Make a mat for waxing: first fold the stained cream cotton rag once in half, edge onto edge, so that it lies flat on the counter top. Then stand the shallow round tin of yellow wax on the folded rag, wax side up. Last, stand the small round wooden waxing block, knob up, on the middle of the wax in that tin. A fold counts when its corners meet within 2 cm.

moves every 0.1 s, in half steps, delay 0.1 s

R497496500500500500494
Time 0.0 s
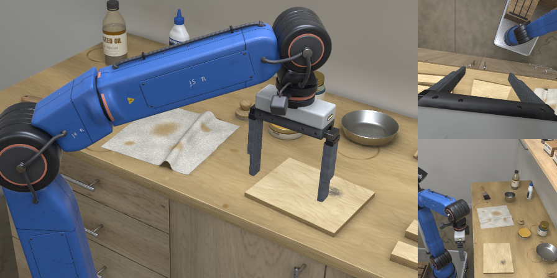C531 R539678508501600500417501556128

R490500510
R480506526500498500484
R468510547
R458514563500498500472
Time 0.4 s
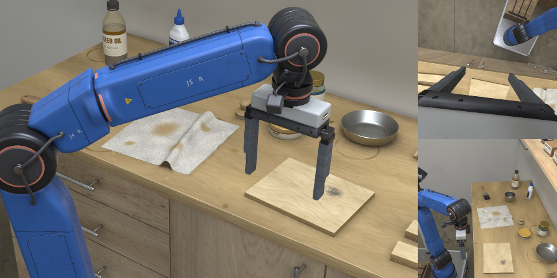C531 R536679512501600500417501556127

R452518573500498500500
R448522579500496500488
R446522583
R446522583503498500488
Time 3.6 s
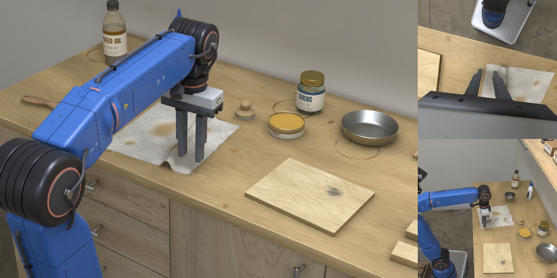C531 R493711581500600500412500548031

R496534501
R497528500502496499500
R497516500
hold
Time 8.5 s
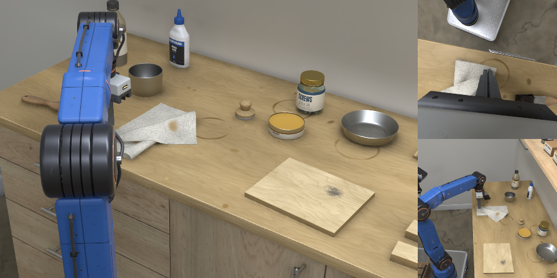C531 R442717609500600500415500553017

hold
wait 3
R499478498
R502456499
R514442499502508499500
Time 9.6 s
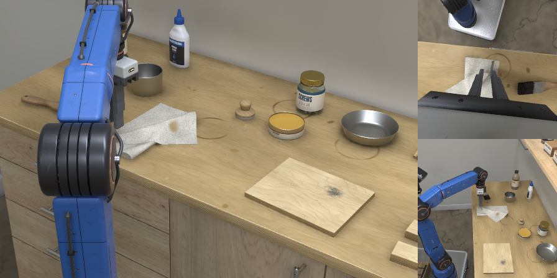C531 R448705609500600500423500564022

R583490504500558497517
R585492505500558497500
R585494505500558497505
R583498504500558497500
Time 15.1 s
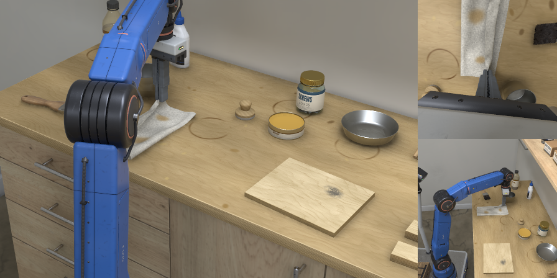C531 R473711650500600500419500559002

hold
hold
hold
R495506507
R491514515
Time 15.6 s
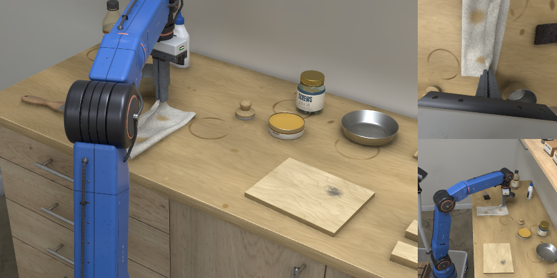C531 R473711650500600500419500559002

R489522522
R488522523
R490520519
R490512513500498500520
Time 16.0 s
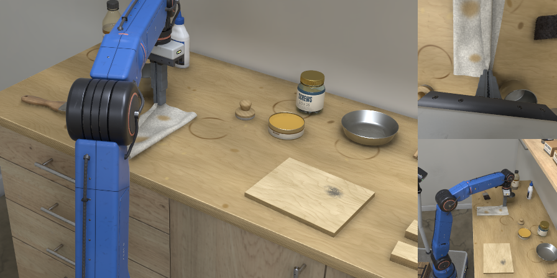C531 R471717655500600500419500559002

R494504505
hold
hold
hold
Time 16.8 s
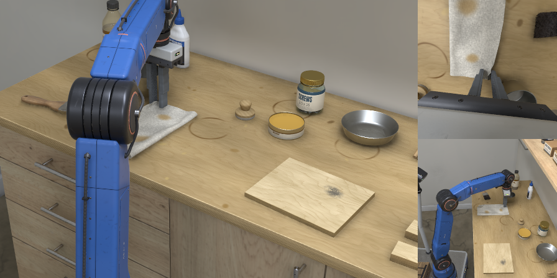C531 R470718656500600500419500558022

hold
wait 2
R499474498
R502450499500500500505
R518432493
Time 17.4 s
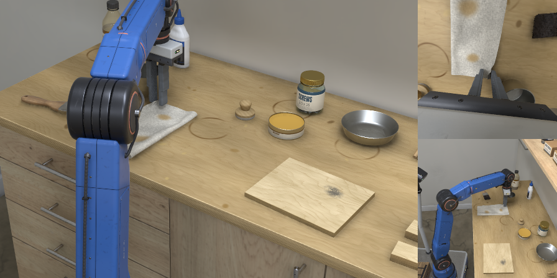C531 R470714656500600500419500558022

R539428484500500500521
R565446472
R590472465500500500516
R600488462
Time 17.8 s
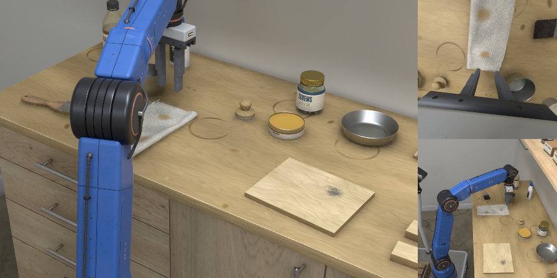C531 R481703652500600500419500558057

R599492460500500500515
R599492460
R600492462499500498515
R600494462
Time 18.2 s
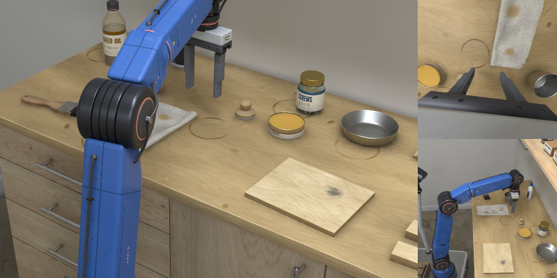C531 R503701644499600500418499558088

R600494462500500497515
R600494462
R599494463499500498516
R599496463
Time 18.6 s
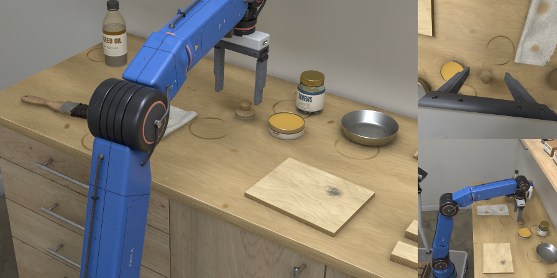C531 R524701636500600500418499558118

R599498463500502497504
R592504464
R581510467
R561512476500500500500
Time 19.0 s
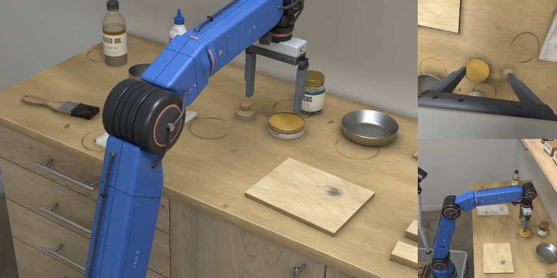C531 R545702628500600500419500558125

R540510485
R519502492
R505498496
hold
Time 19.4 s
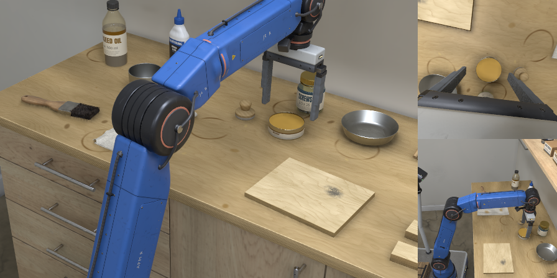C531 R553704625499600500419499558125

hold
hold
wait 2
R494496502
hold
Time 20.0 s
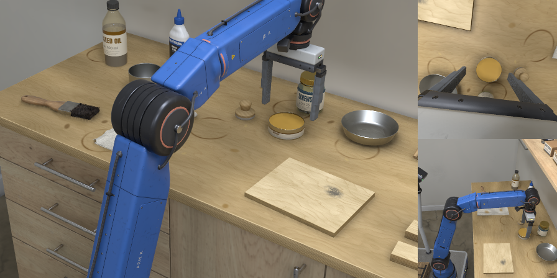C531 R553704625500600500419500558125

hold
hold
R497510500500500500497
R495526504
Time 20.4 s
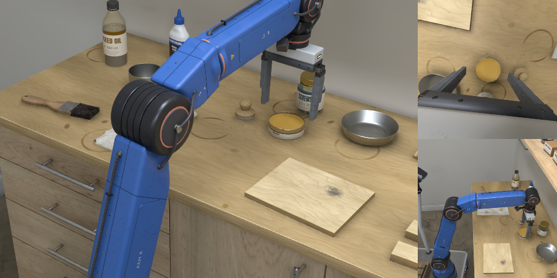C531 R552704626500600500419500558125

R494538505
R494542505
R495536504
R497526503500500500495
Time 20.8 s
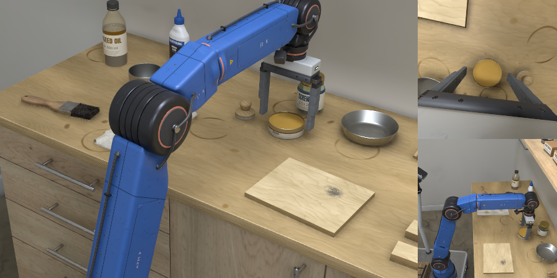C531 R552713627500600500419500558122

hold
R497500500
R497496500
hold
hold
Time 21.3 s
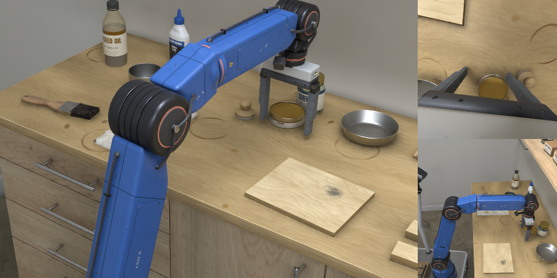C531 R552716627499600500419500558117

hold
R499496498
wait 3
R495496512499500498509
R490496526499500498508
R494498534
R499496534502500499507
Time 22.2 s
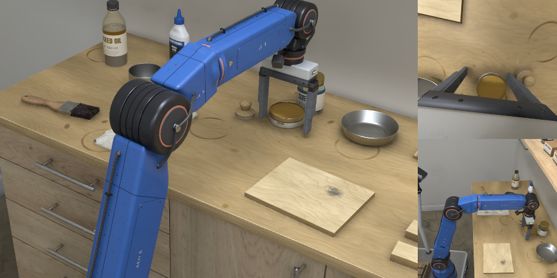C531 R551716631500600499419500558117

R506498536
R508496535501500502497
R510496531
R507496528
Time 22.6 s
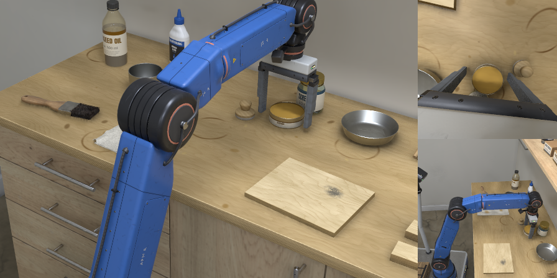C531 R552716638500600500419500558122

R503496516
hold
hold
hold
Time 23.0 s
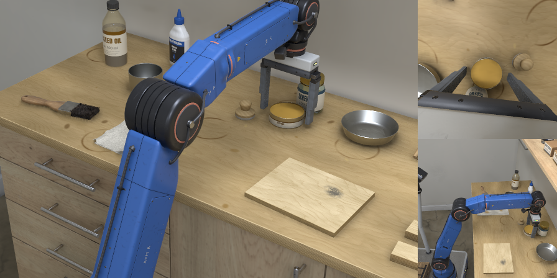C531 R553716641499600500419500558122

R497496500500500500462
hold
hold
hold
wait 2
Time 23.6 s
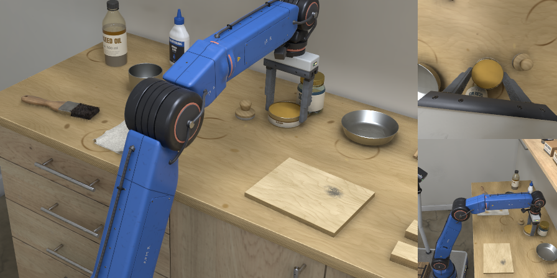C531 R553716641499600500419500558089

R499492498
R497476497502500499493
R495454494502500499504
R487428490
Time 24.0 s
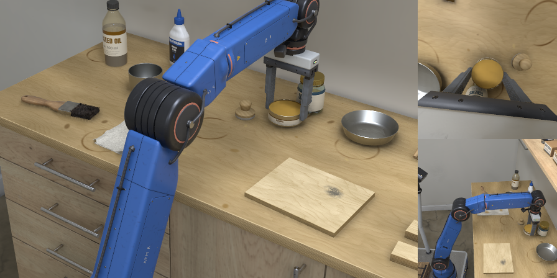C531 R553713641500600500419500558089

R476416486
R449430485
R421456482
R404480483
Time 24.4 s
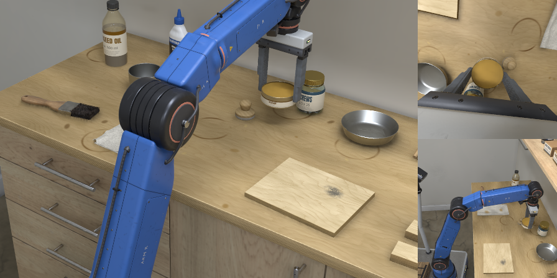C531 R545699638500600501419500558089

R396496484
R395502485498500501500
R395500485
R396502487
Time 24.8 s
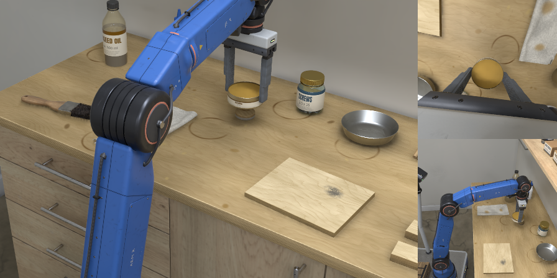C531 R524699635501600500419500558089

R396502487
R396502484
R396502484
R396500484
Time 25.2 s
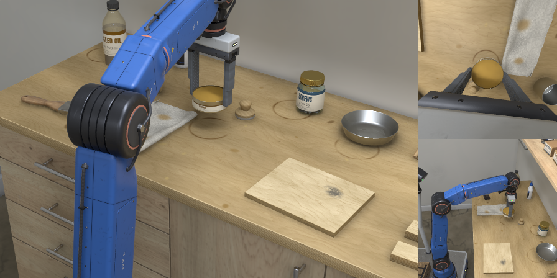C531 R499701631500600500419500558089

R396502487
R398510486
R400520486
R412530487
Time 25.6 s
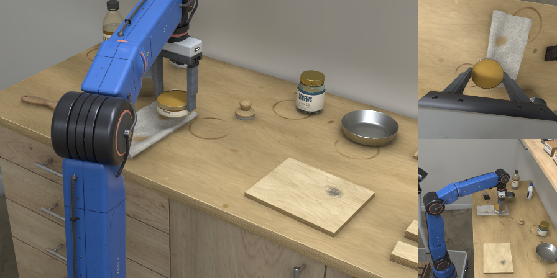C531 R480703629500600500419500558089

R427538490
R448534491500500500500
R466524494
R482510497
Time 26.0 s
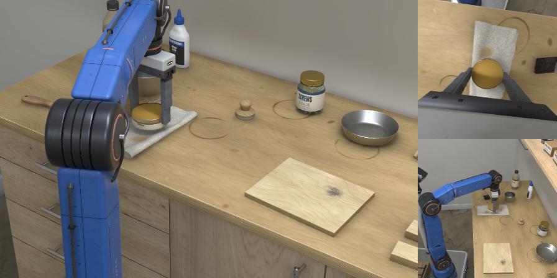C531 R466711627501600500419501558089

hold
hold
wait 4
R500496497
hold
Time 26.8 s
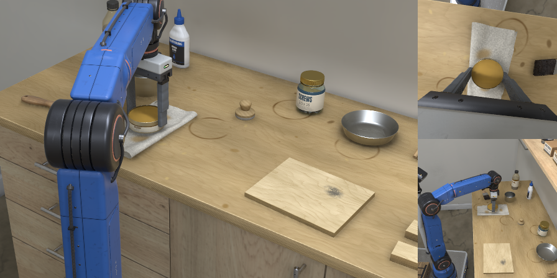C531 R465712627500600500419500558089

hold
hold
R499498498
R499504498
R499508498
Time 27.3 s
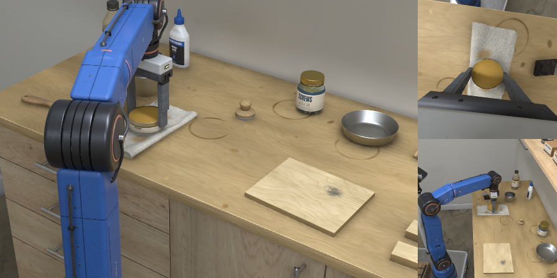C531 R465713627500600500419500558089

R499508498
R499506498
R499506498
R497508500
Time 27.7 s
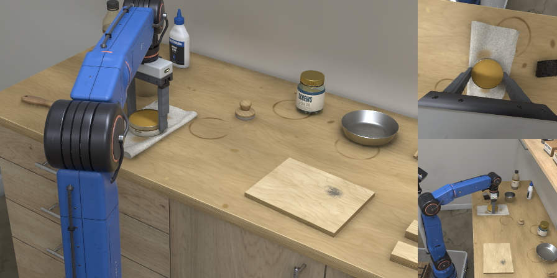C531 R465715627500600500419500558089

R498506501500500500519
R499496498
hold
hold
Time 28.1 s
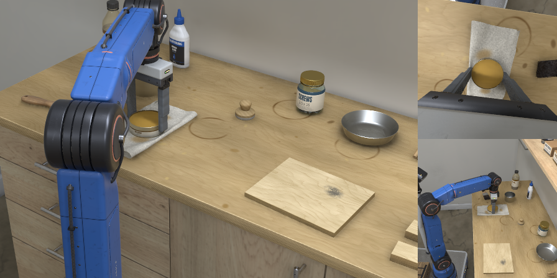C531 R465715627500600500419500558089

hold
hold
hold
R499476498
R503452500500500500496
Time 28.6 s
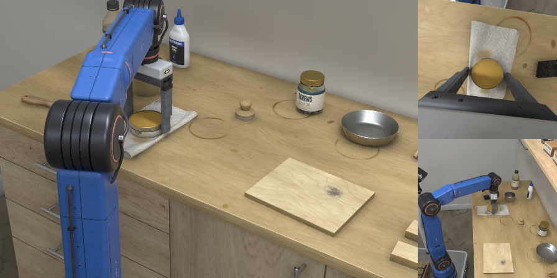C531 R465715626500600500419500558108

R521434506
R543430514500500500487
R569446521
R590470527500500500491
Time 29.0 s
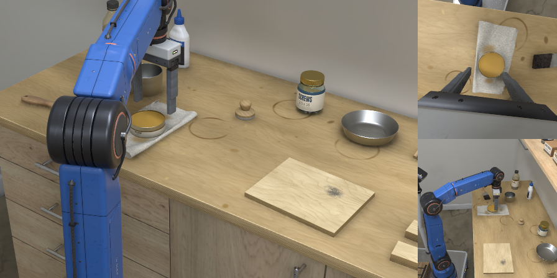C531 R471702629500600500419500558095

R599484530
R601486531502500499490
R601486531
R601488531499500498490
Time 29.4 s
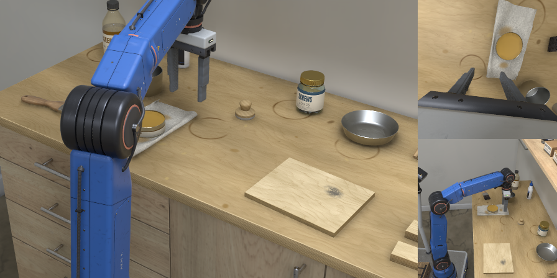C531 R493699635499600501419499558076

R601490531
R599494530
R592500528
R583508525
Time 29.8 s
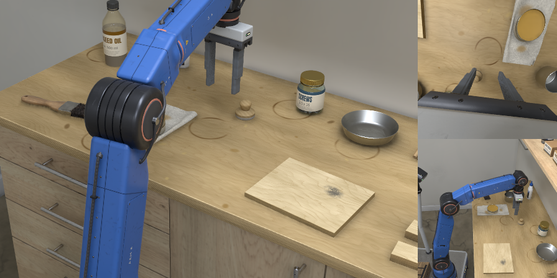C531 R514697642499600500419500558066

R562510519
R541508513
R521502506
R506500501502500499500
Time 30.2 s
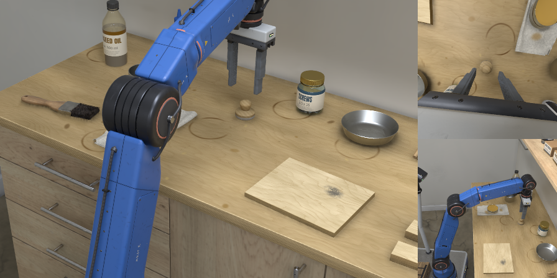C531 R527700646500600500419500558066

hold
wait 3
R497496500
hold
R497496500
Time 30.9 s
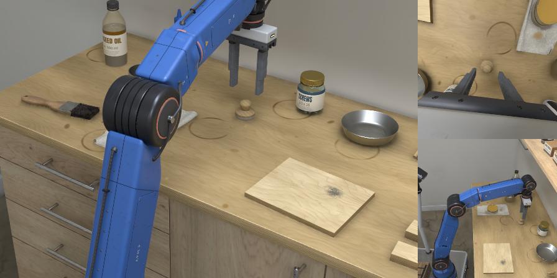C531 R527700646500600500419500558066

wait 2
R499512498500500500495
R499528498500500500491
R499540498
R500544500500500500488
